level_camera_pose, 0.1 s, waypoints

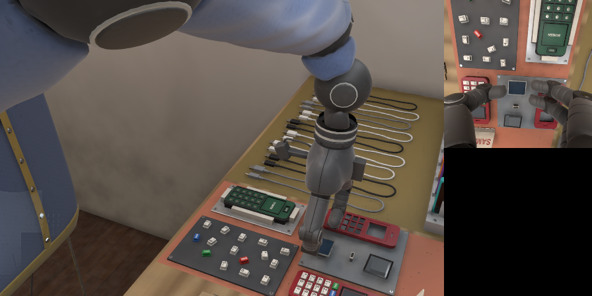R 165 540 628, -1 100 0, 43 1 90, 40, tips 0 -32 159, 15 31 160, -15 31 160. Camera 573, 0 52 86, 100 -1 0
R541635407499600500543501590040t500500500i500500500m500500500

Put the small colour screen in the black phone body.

R542639406499600500543500590040
